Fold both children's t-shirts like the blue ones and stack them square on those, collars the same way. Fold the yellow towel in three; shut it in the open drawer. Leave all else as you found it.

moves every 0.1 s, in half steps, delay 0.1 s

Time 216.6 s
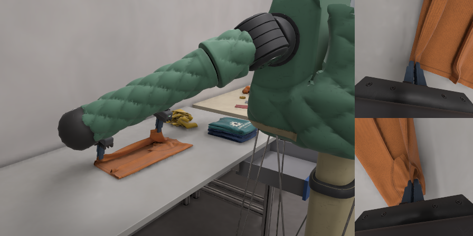C518 R476643646481597518430474567003e582536700 L413656595482597517570525433004e436572463

R523530483504500505500 L510506493505500504500
R521534485504500505500 L508508494506500505500
R518538487505500506500 L506508495505500506500
R511538492505500506500 L506510495504500505500
R508538497505500504500 L506510498504500505500
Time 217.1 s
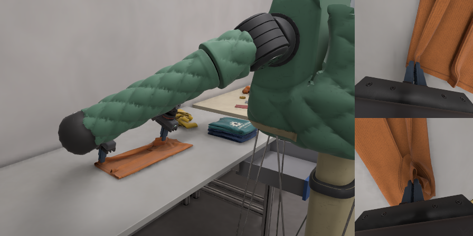C518 R481652641477595522432469566003e583543699 L414659594478595522568531434004e437574459

R504524499 L503504500
R502504499501500502500 L503498500501500502500
hold
R504498499
hold
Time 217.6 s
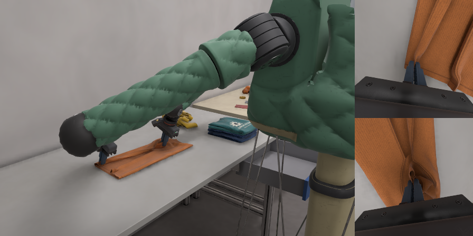C518 R482658641476594524432466565003e582547698 L415661593476594523568534435004e438575458

hold
L500498500
R503498500
L502498499
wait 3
R503498498492500493520e486494495 L504496499492500493520
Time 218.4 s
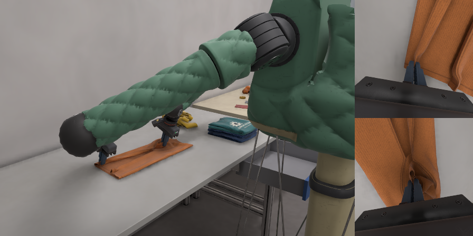C518 R482658641476594524432466565003e583547698 L414661593476594523568534435004e438575458

R504500495484500485500 L504496499485500486500
R506502495481500481500 L506496498483500483500
R512502493481500481500 L512498493481500481500
R519500489483500483500 L516498488481500481500e491496539
R524498485484500485500 L518496487484500482500
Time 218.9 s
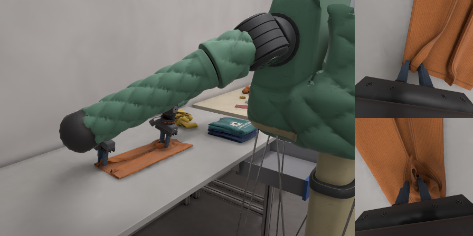C518 R483659640488599511429484569023e581546698 L416661592488599511571516431024e436574464

R528498484487500485500 L518494484488500487500
R530500483489498488500 L521494482490500490500
R531500482 L523494481494500495500
R533498481499500498500e503502500 L523496481
R535494479 L525494479
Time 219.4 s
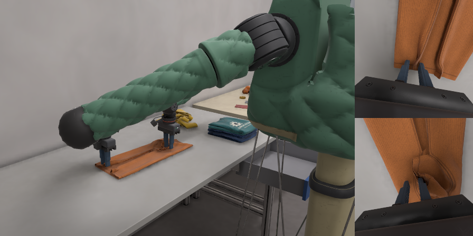C518 R490660635499600500428499569023e584547699 L420661588499600501572501430024e435572465

R531492482 L523492481
R520496490 L513494488
hold
R503498500
hold
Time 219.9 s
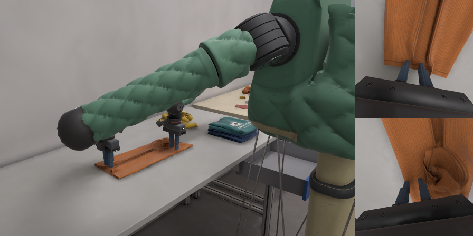C518 R496659632500600500428499569023e586546700 L424660584499600500572501431024e436572461

R503494498 L504494499
R505482496 L506480498
R509464498 L505464496
R513444500500502500500 L507444490
R517430503e511464512 L514428485499500498500
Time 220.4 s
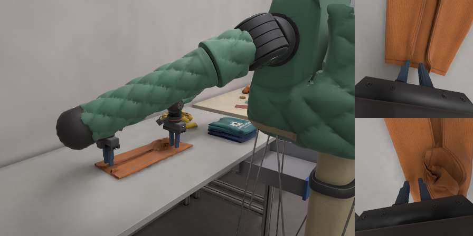C518 R496655631500600500428500569023e587544700 L425656584499600500572501430024e435570460

R523424511e519454516 L519422481
R524426519 L523426481
R531428529 L528426474
R538432534 L533428471
R542434544 L538430467e497470475
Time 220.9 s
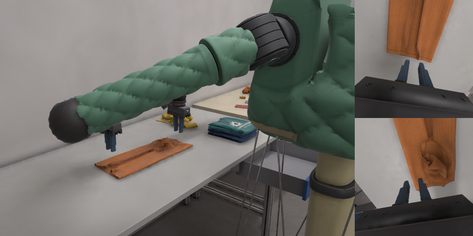C518 R502636635500600500428500570023e596532706 L430637578500600500572500430024e434562453

R544440547 L541436467
R538452541 L536450471
R529472529 L525468479
R513486515 L513484490
hold
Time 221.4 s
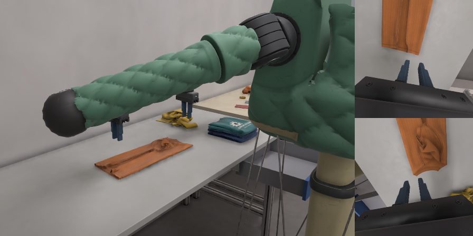C518 R512622646499600500428500570023e612524710 L438623570500600500572500431024e434556444

R501498502
hold
R504496499500500500493 L504494499500500500520
R503498500e489498498 L504494499501498502500
R500500503 L504496499501494502500
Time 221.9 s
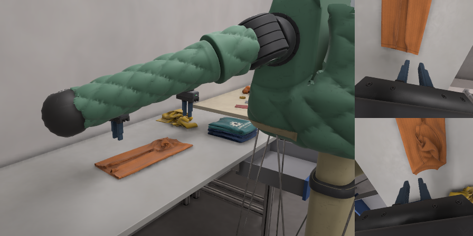C518 R512622647500600500428500570022e612524710 L438622570500600500572499430024e434555444

R495502504500500500493 L504498499500488500500
R491506504 L504500499500484500500
R486508508500500500497 L504500499500480500500
R481510511 L504500499500474500500
R480510513500500500497 L506500498500470500500
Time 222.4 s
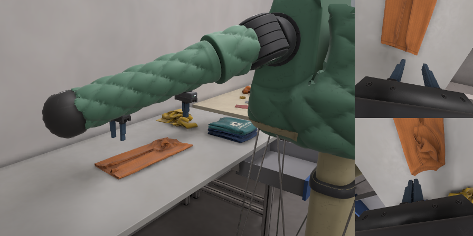C518 R509624648500600500428500570002e610524710 L439622570500600500580500440044e434556443

R478510511 L508502497500468500500
R477510512 L508500497500466500500
R475512513 L506500498500466500500
R476512515 L506500498500466500500
R478512514e472508493 L506502498500466500500
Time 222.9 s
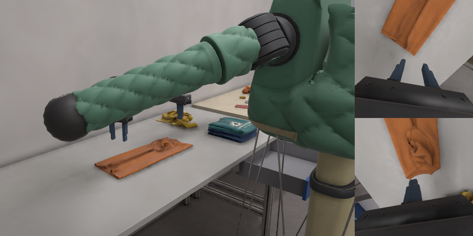C518 R502627651500600500428500570000e605526709 L440623569500600500594500467044e435558443

R478510514e471506491 L506500498500468500500e498506511
R475510513 L506500498500468500500
R477512512 L506500498500466500500
R480512513 L508502497500466500500
R477512512 L506498498498466501500
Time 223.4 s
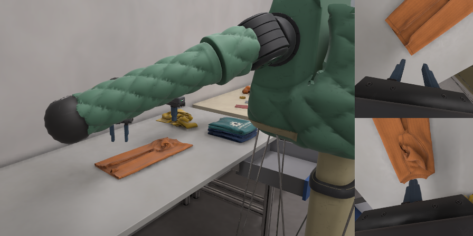C518 R495631655501600500428500570000e600528707 L441625569500600501600500499044e436559442

R475512513 L506500498498468501500
R476510515 L506502498500468500500
R478510514 L506502498500466500500
R477512512 L506500498500466500500
R477512512e469512488 L506500498500466500500
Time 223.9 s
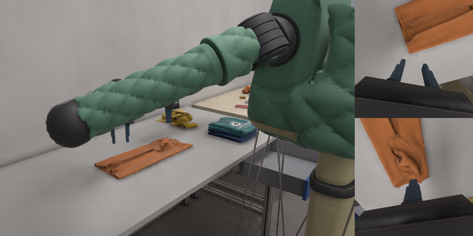C518 R488635659500600500428500570000e595531706 L442626568500600500595500531044e437562442

R478512514e469510488 L506500498500468500500
R478510514 L506500498500468500500
R478510511 L506500498500470500500
R481508511 L507500500500472500500
R487506510 L507500500500476500500e498506511
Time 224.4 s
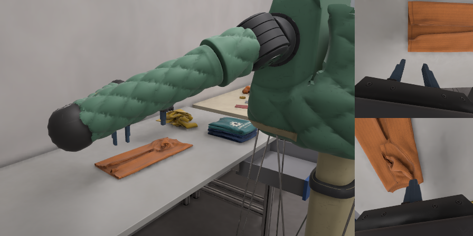C518 R481639662500600500428500570000e589533703 L442626567500600500581500559044e438564441

R489504508 L504498499501482502500
R492502503 L504496499501488502500
R497502502 L504498499500492500500
hold
hold
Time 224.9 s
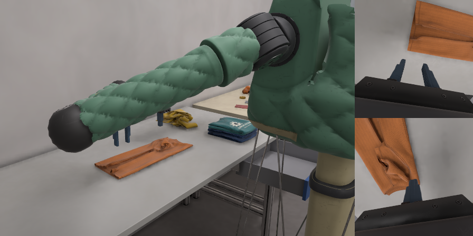C518 R477641664500600500428500570000e587534702 L443627567500600500571500571044e438564441

hold
R498498491
R493500480
R486506468
R483512460e457516479
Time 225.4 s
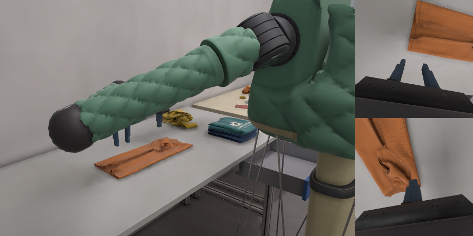C518 R476642661500600500428500570000e585535702 L443627567500600500571500571044e438564441

R482516456
R485518456
R490524460
R495526469
R499528476
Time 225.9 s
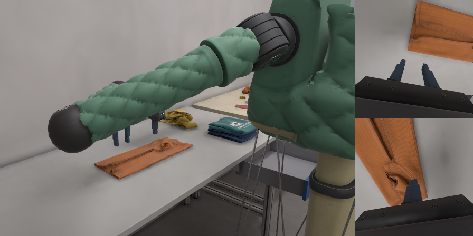C518 R471648650500600500428500570000e577539697 L443627567500600500571500571044e438564441

R502530479500498500500
R504532482e481524484
R507532485e481524484
R507528490e485524486
R508518494
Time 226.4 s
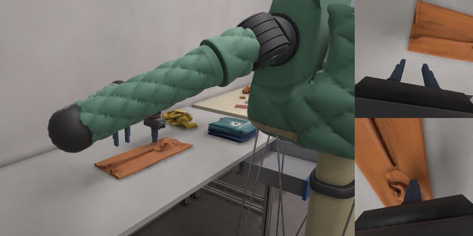C518 R471657645501600500428500569000e573544694 L443627567500600500571500571044e438564441

R506508498
hold
hold
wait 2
R506496498
R512498499
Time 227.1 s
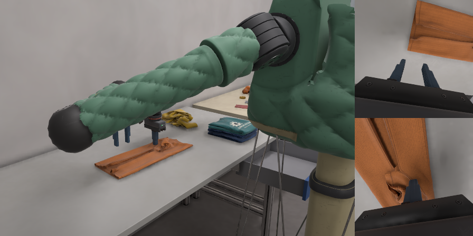C518 R472659645501600500428500569000e573546694 L443627567500600500571500571044e438564441

R519498499
R526498495
R532498493
R535498494
R537498493498502501500
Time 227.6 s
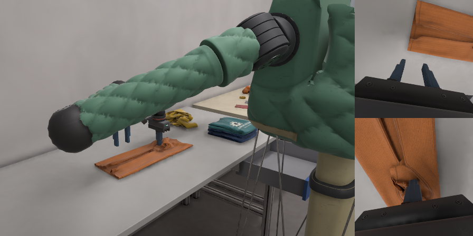C518 R478659643500600500428500569000e577546696 L443627567500600500571500571044e438564441

R537498493
R535500494e512498506
R534500492e508498504
R535498494
R537498493
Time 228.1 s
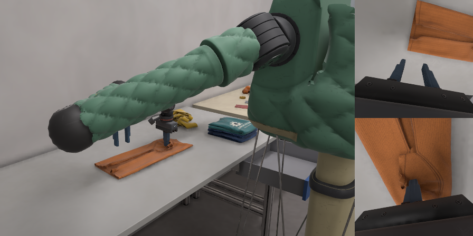C518 R487660641500600499428500570000e583545699 L443627567500600500571500571044e438564441

R538498494
R537498493
R537498493
R535498494
R532498493
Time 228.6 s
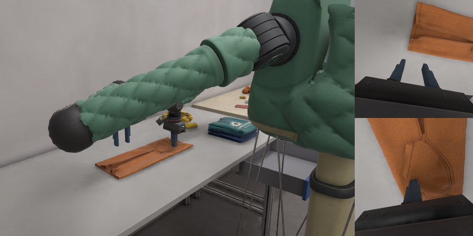C518 R497660640500600500428500570000e589545701 L443627567500600500571500571044e438564441

R528498494
R520498497
R513498498
hold
R504498499
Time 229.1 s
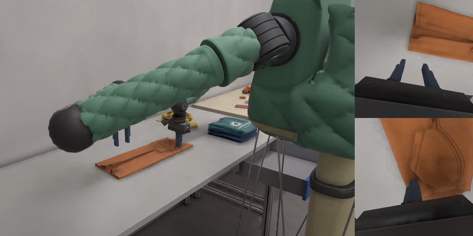C518 R502660639500600499428500570000e593545703 L443627567500600500571500571044e438564441

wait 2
R506490498
R509480498501500502500e497486502
R512466499
R514456499
R511458502
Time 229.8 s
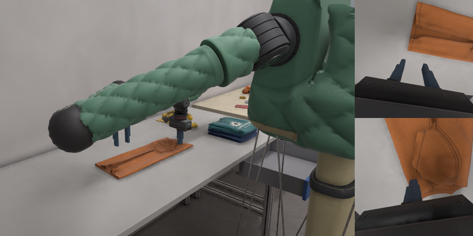C518 R503655638499600500428499570000e594542704 L443627567500600500571500571044e438564441

R503464508
R493468515
R489470518
R481472524
R473474530
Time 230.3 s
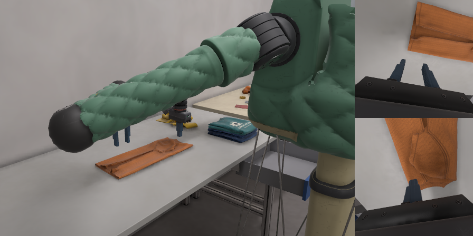C518 R502646642499600500428500570000e597537705 L443627567500600500571500571044e438564441

R466476538e479486495
R458478544
R450482547
R444484552
R442488556e459502485
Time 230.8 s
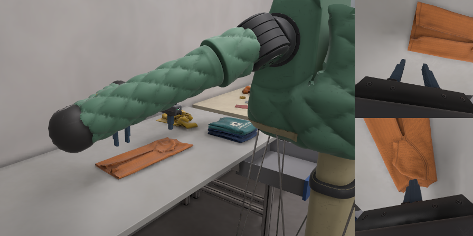C518 R489641653500600500428500570000e594533705 L443627567500600500571500571044e438564441

R445492553e459500485
R457494539
R473496525
R488496511
hold
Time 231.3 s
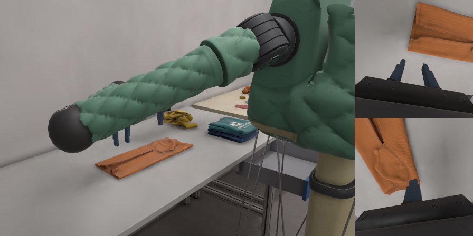C518 R477640664500600500428500570000e587532703 L443627567500600500571500571044e438564441

hold
hold
R499496498500498500540
R494494495500494500540
R486492488500490500540 L503498498
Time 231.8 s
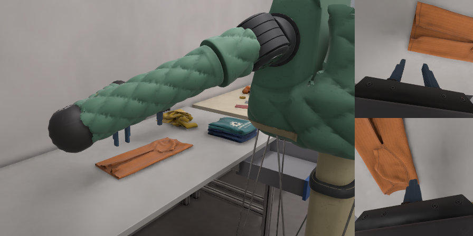C518 R476639664500600500427500569002e587532702 L443627567500600500571500571044e438564441

R477488482500486500531
R468486477500482500500 L503498498
R460484470500478500500 L502498496
R452484466500474500500e435500469 L504500495
R446482460501468502500 L505500496
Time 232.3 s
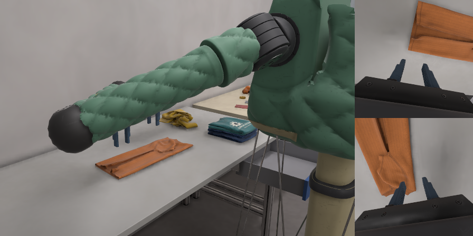C518 R467637658500600500417500556043e579532699 L443627566500600500571500571044e438564440

R442482456501466502500 L502502496
R444486454500466500500 L502504496
R447488455500468500500 L503504498
R448490454500466500500e431508454 L502504499
R450492452500466500500 L502506499
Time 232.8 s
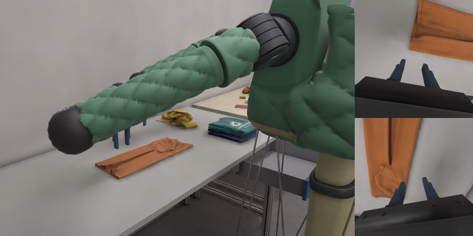C518 R451633645500600500404500526043e563532690 L443629566500600500571500571044e439564439

R449492451501466502500 L503506498
R452494448501466502500 L503506498
R455496449500466500500e438514446 L502506499
R455498446500466500500 L503508500
R454498442499466498500 L501508502
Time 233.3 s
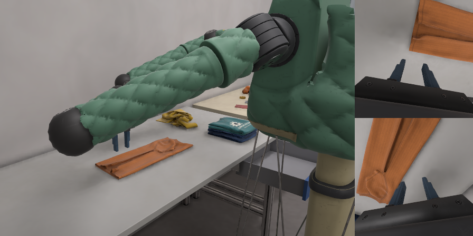C518 R436633631501600500400501493043e548533679 L443632565500600500571500571044e439565439

R456502438498468497500 L501508502503500500500
R452504431498468497500e434526424 L500510503506500501500
R452510428500468497500e430526415 L500512503506500501500
R452512428500468497500e435532412 L498512501504500499500
R456516430498468497500e442536411 L498514504504498499500
